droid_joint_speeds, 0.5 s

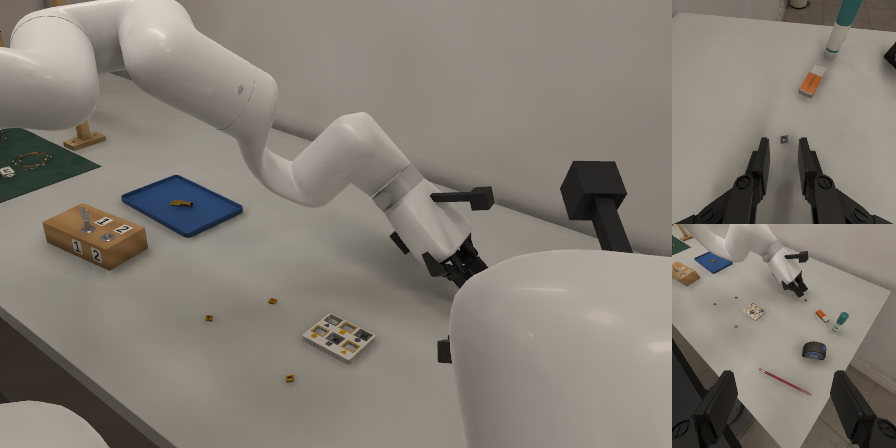R joints -15 -62 -14 160 41 64 -82, 353 -328 274, 58 56 -59, 70 -72 -1, 89. L joints 35 50 -12 76 77 45 -102, 690 -91 49, 17 -75 -64, -97 -22 0, 29. Camera 9 -445 556, 64 58 -50, 68 -73 2

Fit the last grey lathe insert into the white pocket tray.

[0.00, 0.00, 0.00, 0.00, 0.00, 0.00, 0.00, 0.00, 0.02, 0.17, 0.04, -0.19, 0.00, -0.05, 0.04, 0.79]
